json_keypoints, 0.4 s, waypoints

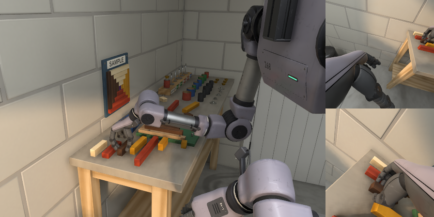R 478 -346 870, 0 0 -100, 91 -41 0, 28, tips 15 25 124, 22 69 125, 5 69 125, -11 40 66, -27 38 59. L 236 68 930, -19 -63 -75, -96 -5 29, 96, tips 15 12 123, 26 -105 124, 5 -106 125, -16 -106 122, -40 -102 103. Base. Camera 388 579 1387, -7 -93 -36, -100 6 2
{"right": {"points": [477.6, -345.8, 989.9, 455.7, -336.0, 869.9, 499.8, -355.7, 870.0], "thumb": [15.1, 25.5, 123.9], "index": [22.4, 68.7, 125.1], "middle": [5.0, 68.9, 125.4], "ring": [-11.3, 40.1, 66.2], "little": [-27.1, 37.9, 59.1]}, "left": {"points": [258.8, 144.3, 1019.6, 180.8, 65.1, 946.0, 291.8, 71.4, 913.0], "thumb": [15.0, 12.0, 123.1], "index": [25.9, -105.4, 124.4], "middle": [5.0, -106.2, 125.3], "ring": [-16.1, -106.3, 121.7], "little": [-39.7, -102.0, 103.2]}, "base": [0.0, 0.0, 0.000]}

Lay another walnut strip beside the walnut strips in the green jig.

{"right": {"points": [477.6, -346.8, 990.6, 459.3, -338.5, 870.6, 496.6, -355.1, 870.7], "thumb": [15.1, 29.5, 123.9], "index": [22.4, 64.8, 125.1], "middle": [5.0, 63.9, 125.4], "ring": [-11.3, 40.1, 66.3]}, "left": {"points": [258.9, 144.3, 1019.6, 180.9, 65.1, 946.1, 291.9, 71.4, 913.0]}, "base": [-0.1, 0.0, 0.000]}
